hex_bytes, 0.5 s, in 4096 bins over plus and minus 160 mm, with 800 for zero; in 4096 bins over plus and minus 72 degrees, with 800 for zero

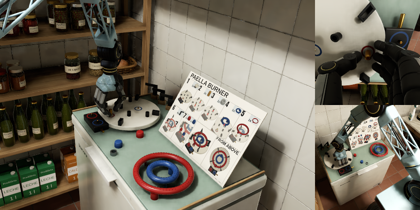R -177 695 1278, 0 100 0, -85 0 -52, 24, tips 0 -25 176, 30 22 178, 0 23 179, -30 23 178. Base. Camera 1623, 2 46 89, 100 -5 0

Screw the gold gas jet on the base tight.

7F17FB7FB7FE8029F6FFF8008618008007AA8018007E27F580079C800800800800
